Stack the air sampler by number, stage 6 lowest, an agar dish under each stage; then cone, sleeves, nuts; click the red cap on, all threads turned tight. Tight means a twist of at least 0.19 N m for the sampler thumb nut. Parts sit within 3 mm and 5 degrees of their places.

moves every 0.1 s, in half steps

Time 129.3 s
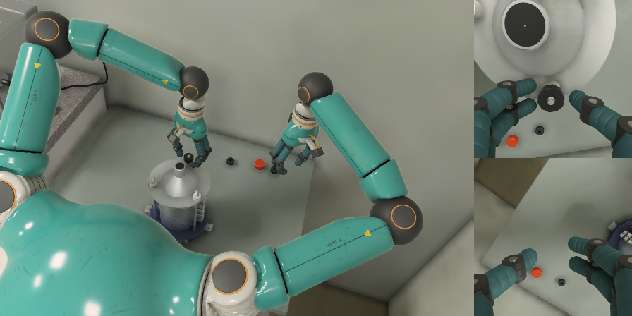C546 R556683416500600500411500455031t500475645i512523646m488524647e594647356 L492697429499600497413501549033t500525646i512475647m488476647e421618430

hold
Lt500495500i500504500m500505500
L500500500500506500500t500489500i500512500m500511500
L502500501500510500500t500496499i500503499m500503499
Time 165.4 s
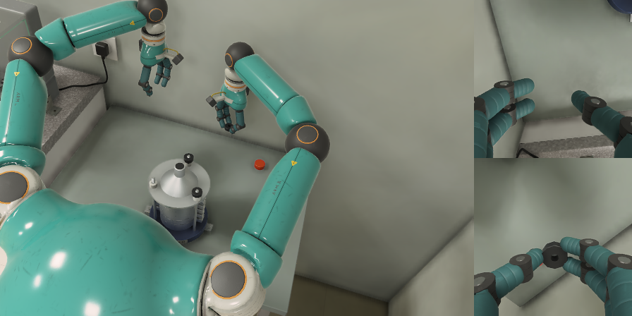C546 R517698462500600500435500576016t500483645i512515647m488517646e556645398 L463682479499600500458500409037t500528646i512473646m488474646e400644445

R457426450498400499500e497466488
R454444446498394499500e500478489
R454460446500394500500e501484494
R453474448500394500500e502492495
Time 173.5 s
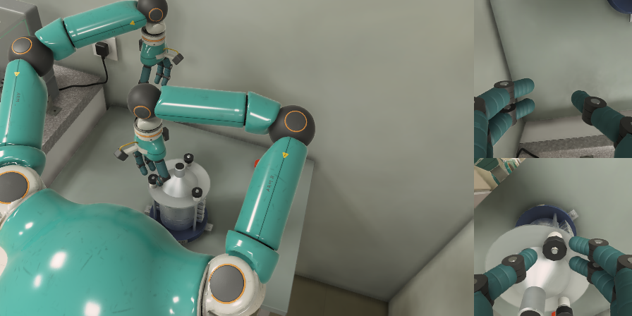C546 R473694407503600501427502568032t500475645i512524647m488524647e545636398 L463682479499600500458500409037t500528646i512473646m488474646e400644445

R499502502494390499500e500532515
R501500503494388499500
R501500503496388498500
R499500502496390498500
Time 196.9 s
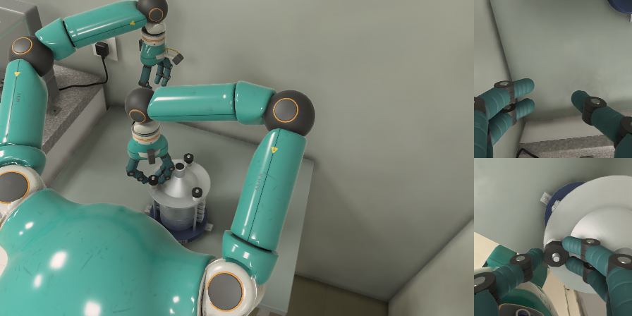C546 R471696407504600501591496540020t500482645i512518648m488520647e539619389 L463682479499600500458500409037t500528646i512473646m488474646e400644445

R501486498496396498500t500495500i500505499m500503499e514528517
R504494500496384498500t500494500i500507499m500504500e515532520
R504498500495382498500t500495501
R503502499494382499500i500503500
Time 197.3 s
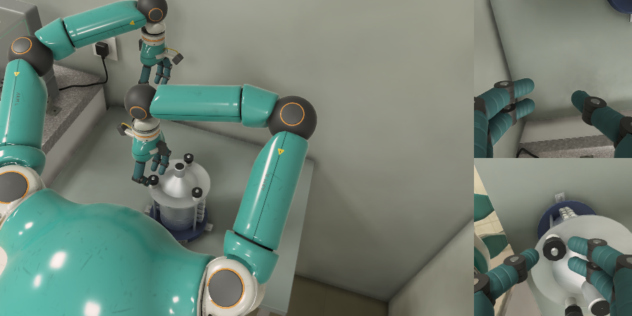C546 R472694407504600501534498594030t500476645i512524647m488523646e542626393 L463682479499600500458500409037t500528646i512473646m488474646e400643445

R503502499494382499500m500501500e511538520
R502500501495384498500t500499500m500501500
R502500501496384498500
R502500501496384498500e506532516
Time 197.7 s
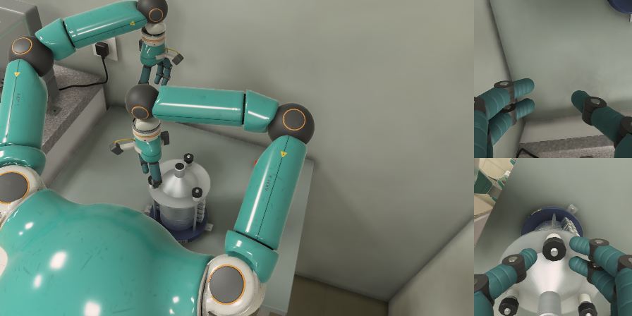C546 R472694407503600501451501587032t500475645i512525647m488524647e544634398 L463682479499600500458500409037t500528646i512473646m488474646e400644445

R504502502495382498500
R501506503495382498500
R501512503494386499500
R501516503496404498500e499530513
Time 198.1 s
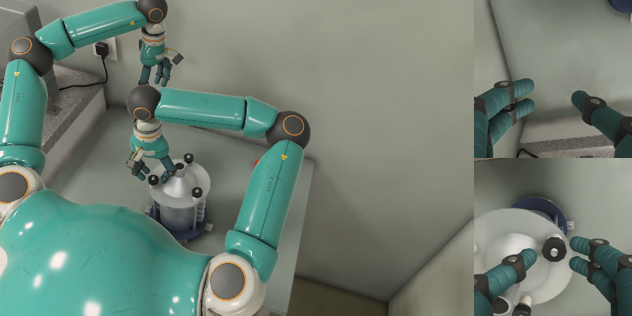C546 R472695407503600500402503520032t500475645i512525647m488524647e545643402 L463682479499600500458500409037t500528646i512473646m488474646e400644445

R500518500498426499500
R498512499498460499500
R500504500498486499500
Rt500499500
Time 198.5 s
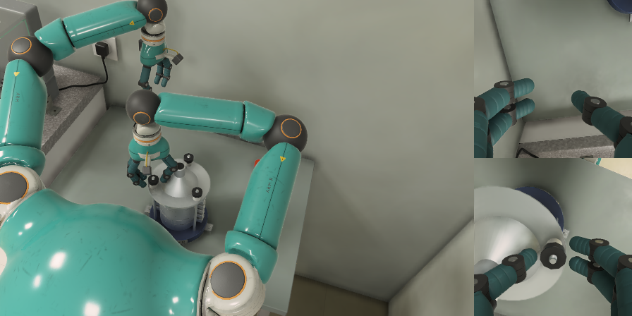C546 R472698407504600501401504485032t500475645i512525647m488524647e544646403 L463682478499600500458500409037t500528646i512473646m488474646e400644445

hold
hold
Rt500504500i500495500m500495500
hold
Rt500504500i500495500m500495500
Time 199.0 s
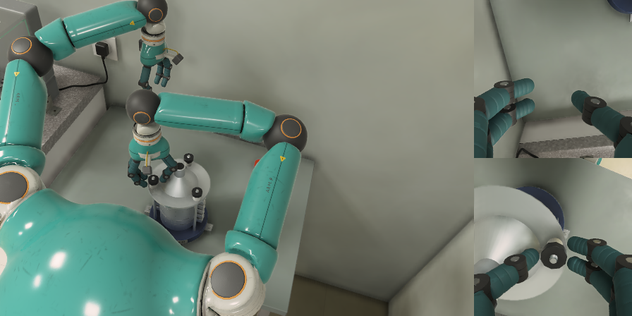C546 R472698407504600501401504485026t500478645i512522647m488521647e544646403 L463682479499600500458500409037t500528646i512473646m488474646e400644445

Rt500504500i500495500m500495500
Rt500504500i500495500m500495500
Rt500504500i500495500m500495500
Rt500502499i500498499m500498499
Rt500514494i500489495m500489495
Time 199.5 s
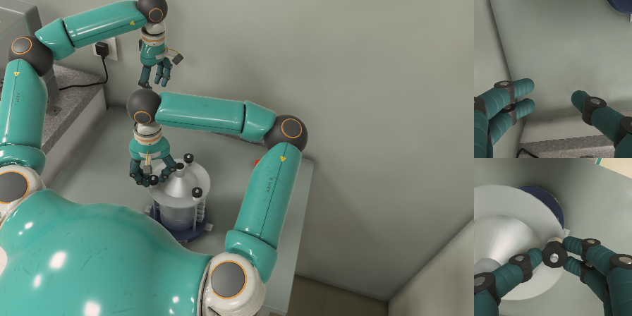C546 R472698407504600500401504485019t500481646i512518647m488517647e544646403 L463682479499600500458500409037t500528646i512473646m488474646e400644445

Rt500524487i500480491m500481491
Rt500529484i500476489m500477489
R500500500502506501500i500477490m500478490
R502500501502526501500
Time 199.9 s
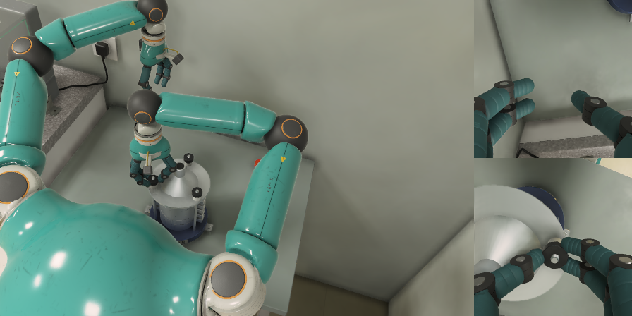C546 R473698408504600501401504486015t500484644i512516646m488515645e545646403 L463682479499600500458500409037t500528646i512473646m488474646e400644445

R503500503502548501500
R501500503502570501500
R502500501504586502500
R502500501504592500500e501470487
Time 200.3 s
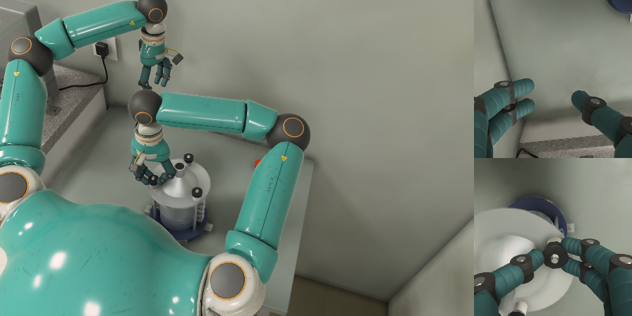C546 R473698407503600500406503533014t500484644i512516646m488515646e545643402 L463682478499600500458500409037t500528646i512473646m488474646e400644445

R501500503504592500500
R501500503504584500500
R501500503504572502500
R501500503502562501500
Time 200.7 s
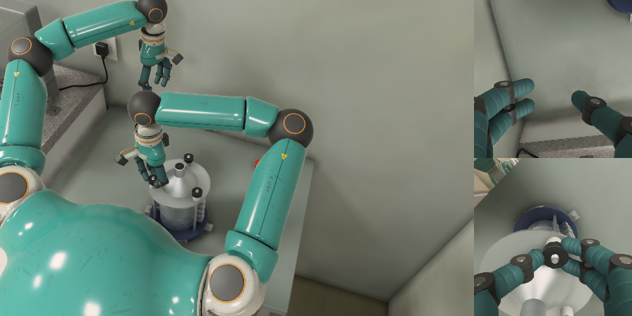C546 R472698407503600501441501580014t500484644i512516646m488515646e545638399 L463682478499600500458500409037t500528646i512473646m488474646e400644445

R501500503502548501500e495480491
R501500503502526501500
hold
hold
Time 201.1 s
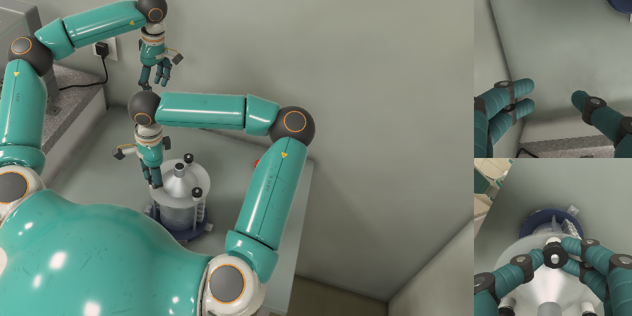C546 R472698407503600501459500591014t500484644i512516646m488515646e545636398 L463682478499600500458500409037t500528646i512473646m488474646e400644445

R501500503501502498500
hold
hold
R501500503500522500500
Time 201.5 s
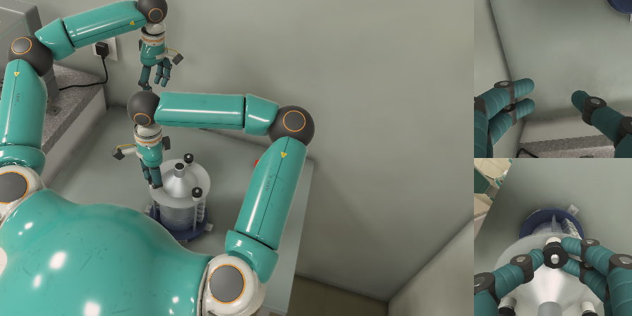C546 R472698407503600501460501592014t500484644i512516646m488515646e545635398 L463682478499600500458500409037t500528646i512473646m488474646e400644445

R501500503502546501500
R501500503504568502500
R500500504504584502500
R498500504504592500500e490468484
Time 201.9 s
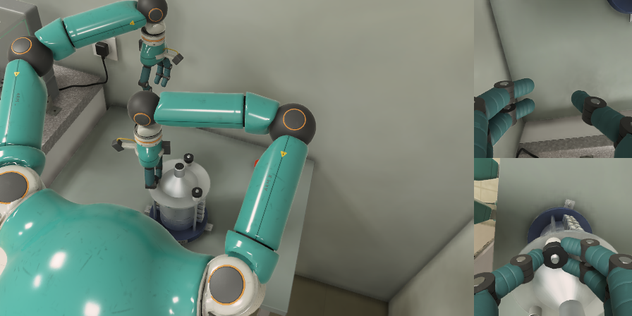C546 R472698407503600501503499600014t500484644i512515646m488515646e544632397 L463682478499600500458500409037t500528646i512473646m488474646e400644445

R500500504504594500500
R500500504504586502500
R503500503502578501500i500480491m500476489
R506498501500566500500i500484492m500474488e493476486
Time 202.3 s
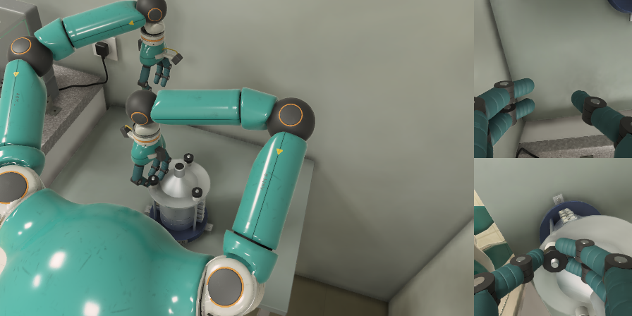C546 R471698408502600501560498580013t500484644i512510645m488518646e542627394 L463682479499600500458500409037t500528646i512473646m488474646e400644445

R507498499501552498500i500487494m500473488
R506498496501532498500i500490495
hold
Rm500470486
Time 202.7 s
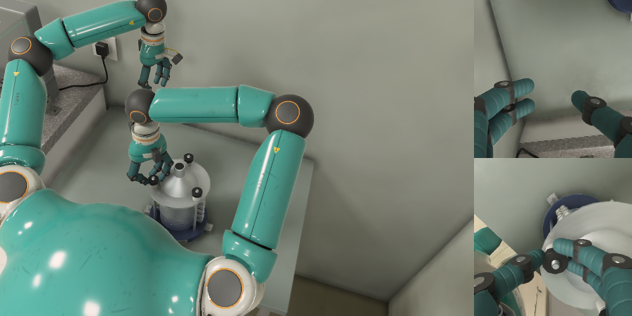C546 R471698408503600501577497563013t500484644i512508644m488519647e541624393 L463682479499600500458500409037t500528646i512473646m488474646e400644445

hold
R509500495500506500500
R509500495500526500500
R509498495501548498500
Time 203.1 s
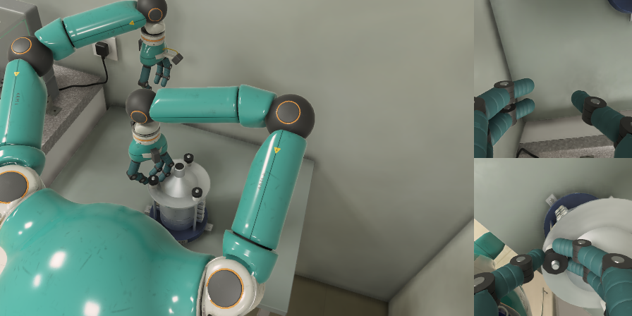C546 R471698409502600501584497554012t500484644i512506644m488519647e541624392 L463682479499600500458500409037t500528646i512473646m488474646e400644445

R507500494501558498500i500492496
R507500490500556500500t500527486i500497499m500468485
R507500490500536500500i500500501m500467484
hold
